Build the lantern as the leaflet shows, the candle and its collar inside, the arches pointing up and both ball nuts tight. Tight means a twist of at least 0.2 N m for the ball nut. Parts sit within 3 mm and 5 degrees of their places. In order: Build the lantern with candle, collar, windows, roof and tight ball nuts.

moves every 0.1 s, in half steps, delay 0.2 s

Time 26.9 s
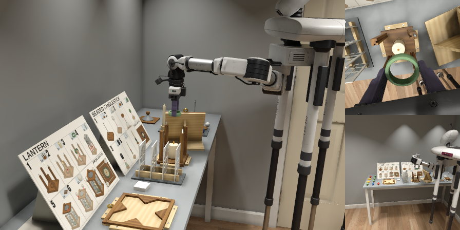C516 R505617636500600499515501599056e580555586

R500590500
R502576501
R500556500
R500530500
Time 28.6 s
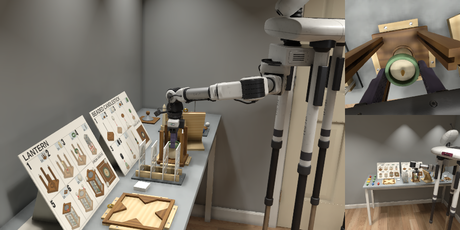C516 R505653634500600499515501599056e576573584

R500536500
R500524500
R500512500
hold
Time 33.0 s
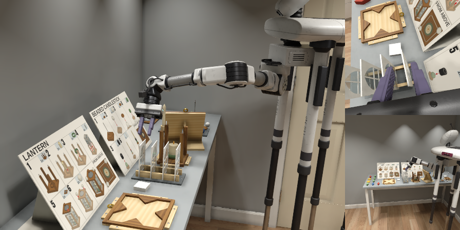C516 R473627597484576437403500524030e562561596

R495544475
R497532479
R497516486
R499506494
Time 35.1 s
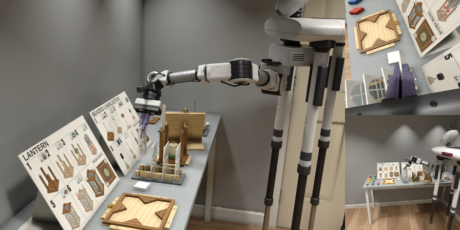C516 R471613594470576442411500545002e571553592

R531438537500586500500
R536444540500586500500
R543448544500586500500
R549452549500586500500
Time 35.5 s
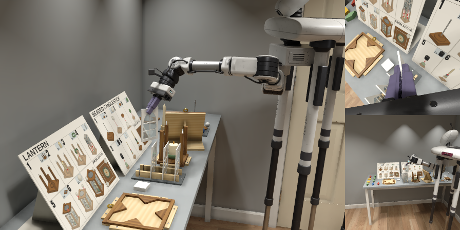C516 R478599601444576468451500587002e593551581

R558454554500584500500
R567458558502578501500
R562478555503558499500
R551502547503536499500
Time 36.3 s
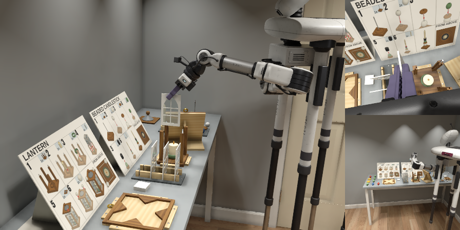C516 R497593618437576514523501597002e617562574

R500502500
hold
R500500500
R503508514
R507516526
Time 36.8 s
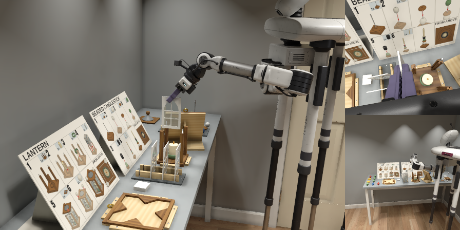C516 R497594619437576514523500597002e617562574

R508522529
R506520520
R502514511
hold
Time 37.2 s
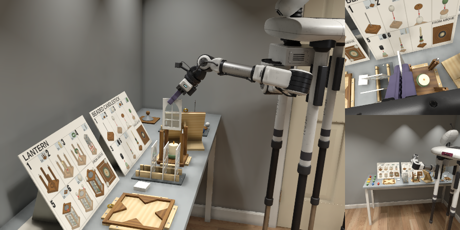C516 R498598623437576514523500597002e616562574

hold
hold
R502506501
R501512503
R501516503
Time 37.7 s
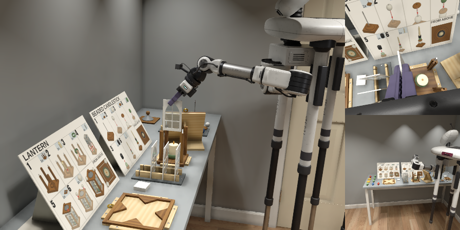C516 R499599624437576514523500597002e616563574

R499514502
R500510500
hold
hold
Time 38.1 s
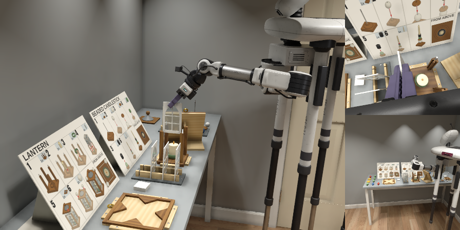C516 R499602624437576514523500597002e616564574

hold
R502520501
R502542501
R500564500
R501572498
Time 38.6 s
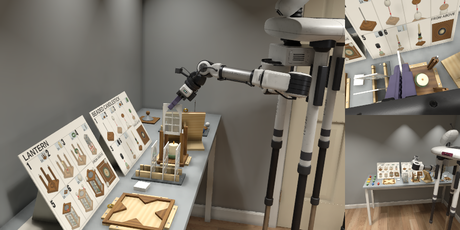C516 R499606624437576514522501597002e616566574

R501578498
R502576501
R502576501
R502570501
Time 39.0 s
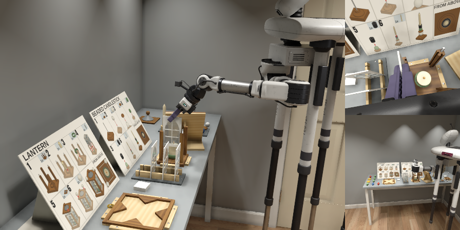C516 R499621624437576515522500597002e616574573

R502556501
R502540501
R502528501
R500520500
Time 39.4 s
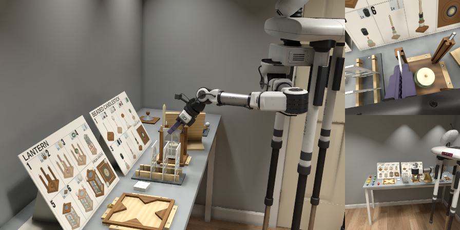C516 R499633624436576514522500597002e616581572

R500512500
hold
hold
R500500500500500500500
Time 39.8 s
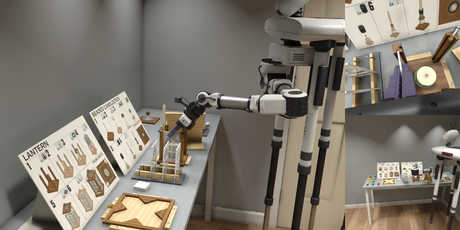C516 R499635624436576514522500597002e616583572

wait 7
R500500500500500500514
hold
hold
hold
hold
hold
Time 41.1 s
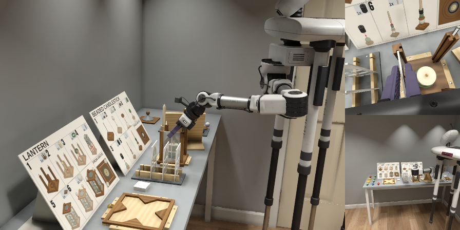C516 R499635624436576514522500597016e616583572

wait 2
R508480498
R517460496501500498514
R516436494
R507426490500494500500
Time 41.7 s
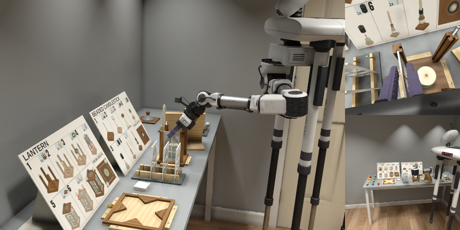C516 R500632624436576514522500597016e618580572

R489438476500478500500
R473462461498458499500
R462484452499436497500
R462498449500422500500
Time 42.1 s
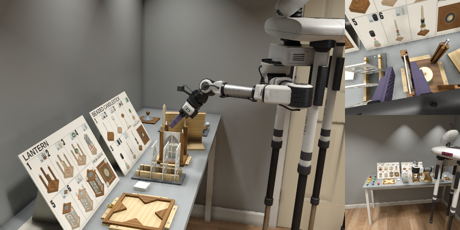C516 R500620620436576508512500599030e617572573

R467504452500416500500
R471504453500414500500
R474504455500414500500
R476508456498414499500e394488534
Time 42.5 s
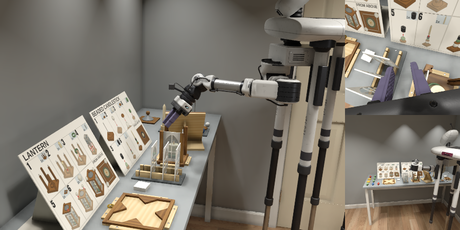C516 R493619611441577475460500592030e600570575

R476512456498414499500
R474516455498416499500
R474528455500428500500
R476542456500446500500
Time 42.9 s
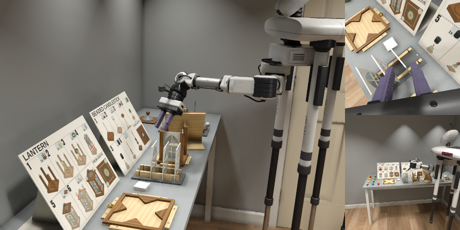C516 R488621601466577446415499553030e580569582

R484560459498468499500
R491570463498488499500
R494562470
R496544473
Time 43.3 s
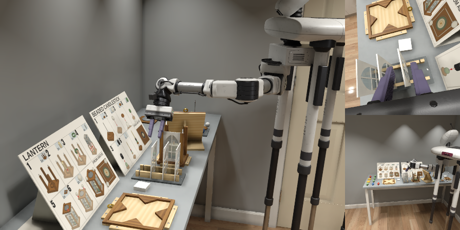C516 R483630593486577438403500522030e571576587

R497524486
R499508494
hold
R500500500
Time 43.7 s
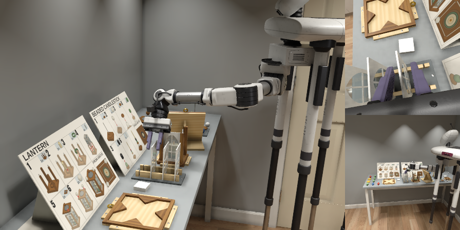C516 R482638588486577438403500523030e572579586

R500500500500500500470
hold
hold
hold
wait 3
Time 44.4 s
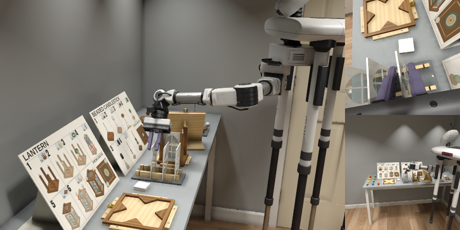C516 R482638588486577438403500523007e572579586

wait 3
R500476500
R500448500
R501420503500504500500
R503408509500512500500
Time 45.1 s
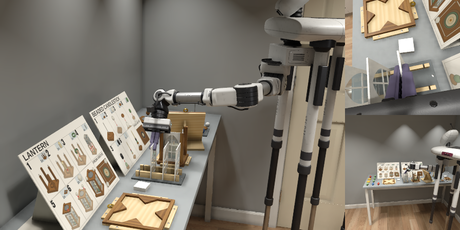C516 R482635588485577438403500523002e572576586

R508396529500534500500
R513392549500558500500
R520404568500576500500
R523422575501584498500
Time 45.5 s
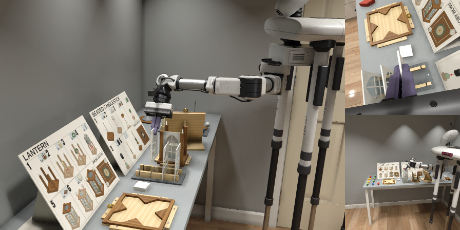C516 R483616592476577441408500538002e580565583

R524438580501588498500
R526444581503588499500
R532448587502588501500
R534452594502588501500
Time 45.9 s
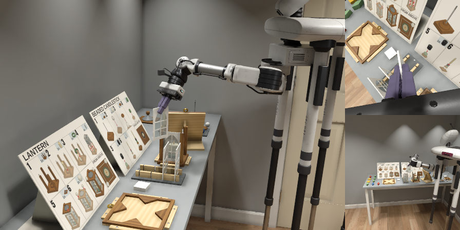C516 R488600608447577464444501583002e596561578

R541454603502586501500
R545460608503578499500
R542484597501556498500
R532510576501534498500
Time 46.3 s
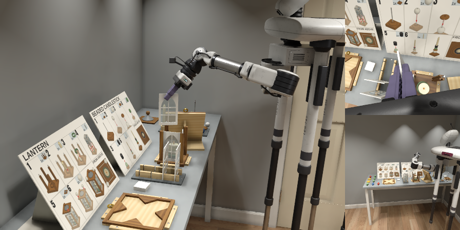C516 R496590627436577500501500600002e606565575

R519532548500516500500
R508540524
R503528509
hold
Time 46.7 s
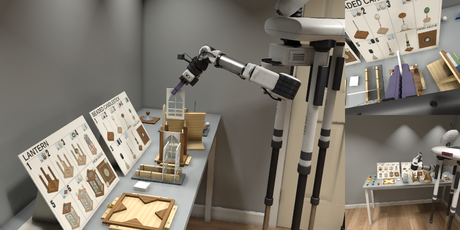C516 R502593641438577514522501597002e606568574

hold
hold
R503508514
R505516525
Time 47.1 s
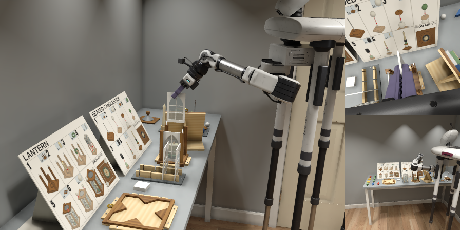C516 R502595641438577514522500597002e606569574

R506520528
R506520520
R504514512
hold
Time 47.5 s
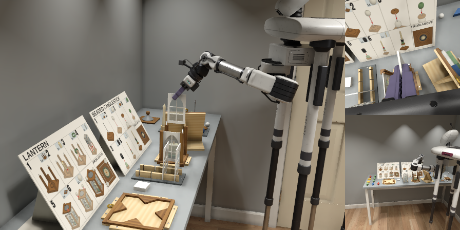C516 R504599646438577514522500598002e603569575

hold
hold
R499506502
R499512502
R499516502
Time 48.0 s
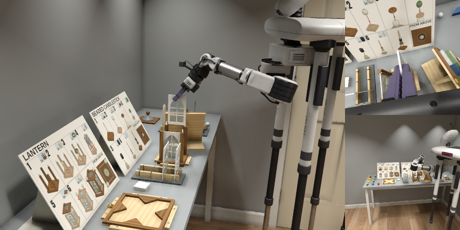C516 R504599646438577514522500598002e603570575

R500516500
R500510500
hold
hold
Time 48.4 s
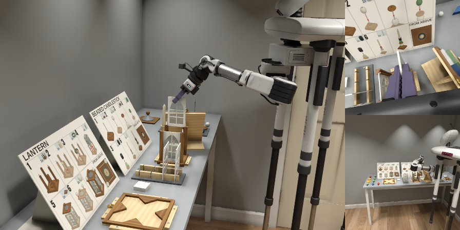C516 R504603647438577514522500598002e603571574

R500520500
R500542500
R500564500
R501572498
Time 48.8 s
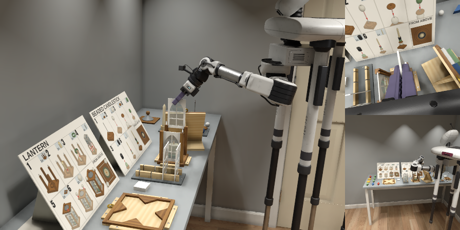C516 R504607647438577514522500597002e603573574

R502576501
R502578501
R502576501
R501570498
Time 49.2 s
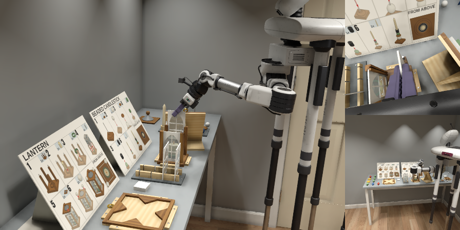C516 R504622647438577514522500598002e604582574

R501556498
R502540501
R502528501
R500520500
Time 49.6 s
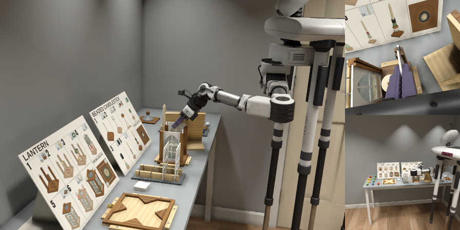C516 R504634647438577514522500598002e605590574

R501512498
hold
hold
R500500500500500500500
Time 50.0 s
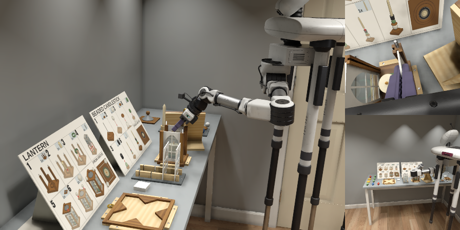C516 R504636647437577514522500598002e605592574

hold
hold
hold
R500500500500500500514
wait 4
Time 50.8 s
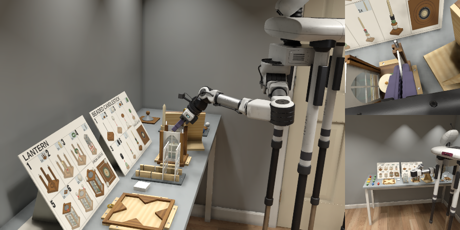C516 R504636647437577514522500597016e605592574

hold
R508480498
R516456494500500500514
R517428489500498500500
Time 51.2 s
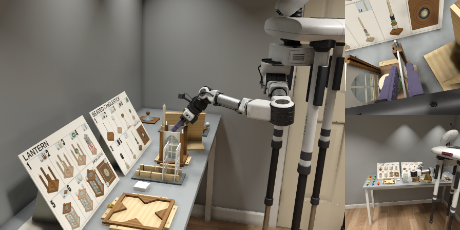C516 R504635647437577514522500597016e605591574

R510416485501494498500
R496428462500480500500
R484452433500460500500
R477476411500438500500
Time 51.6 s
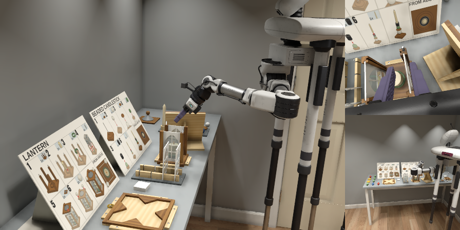C516 R506620642437577510516500599030e608582573

R477490404500422500500e468474505
R479500408500414500500e447472511
R482504414500412500500
R485506416498412499500
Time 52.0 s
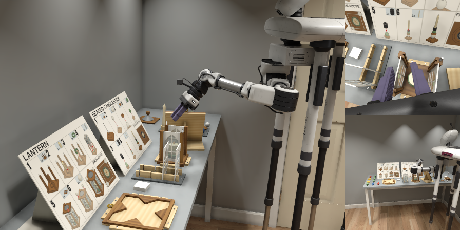C516 R502617624440577479467499594030e603577574

R487508418498410499500
R487512413498410499500e426484526
R487520410500414500500e437454528
R487534410500430500500e453452524
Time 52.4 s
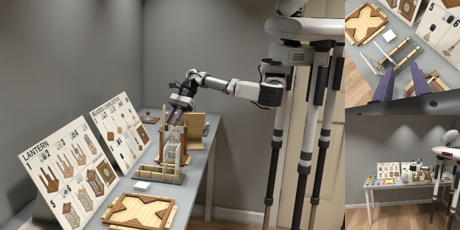C516 R499618607463578449418500558030e589575578

R486548419498450499500e469482515
R488568437498472499500e482522505
R491576456e494540498
R494566470
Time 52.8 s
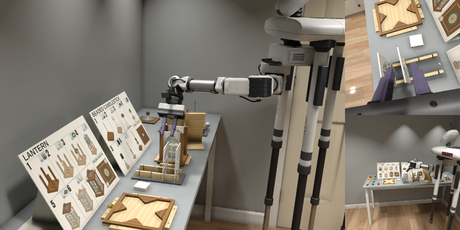C516 R496627591486578438403500523030e582571581

R495546475
R495524485
R499510494
hold
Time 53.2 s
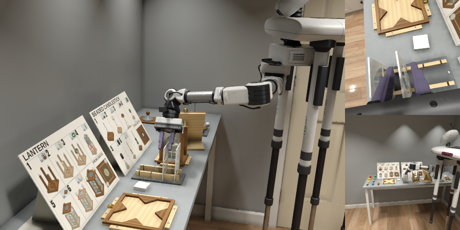C516 R495638585486577438402500522030e582576581

R500500500
R500500500500500500470
hold
hold
hold
